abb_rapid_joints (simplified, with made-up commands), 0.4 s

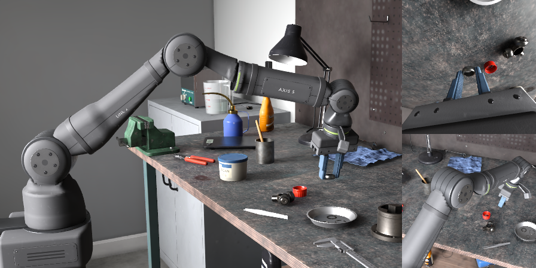R joints 9 59 43 16 81 -106, 737 -45 931, -2 28 -96, -100 -7 0, 29. Camera 153 -1451 1360, 17 96 -21, 98 -18 -3
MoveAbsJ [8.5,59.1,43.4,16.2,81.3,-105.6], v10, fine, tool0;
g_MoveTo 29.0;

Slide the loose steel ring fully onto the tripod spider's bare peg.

MoveAbsJ [4.5,50.8,54.4,4.7,76.6,-112.3], v150, fine, tool0;
g_MoveTo 0.0;
